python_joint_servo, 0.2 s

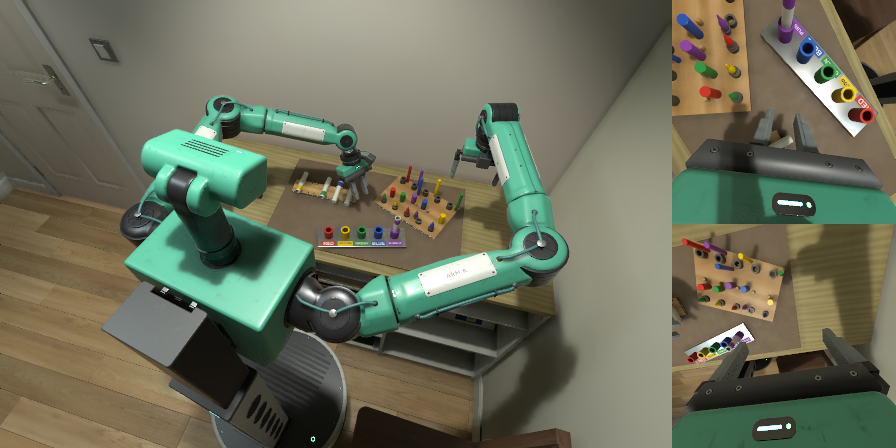R joints 113 53 -103 81 -77 97 -164, 649 -412 282, -1 0 -100, 18 -98 -1, 110. L joints 96 12 -107 80 121 -62 120, 595 -84 110, -19 -38 -91, -89 46 -1, 30. Torso joints 648. Base. Camera -183 -379 1044, 53 27 -80, 44 -90 -1
right.servo_j([1.967, 0.927, -1.802, 1.405, -1.350, 1.697, -2.857])
right.gripper.move(0.110)
left.servo_j([1.684, 0.214, -1.861, 1.396, 2.106, -1.074, 2.101])
left.gripper.move(0.030)
torso.move(0.648)
base.move(0.000, 0.000, 0.000)

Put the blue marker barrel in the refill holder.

right.servo_j([1.966, 0.927, -1.803, 1.406, -1.350, 1.695, -2.856])
left.servo_j([1.757, 0.225, -1.936, 1.421, 2.043, -1.123, 2.136])
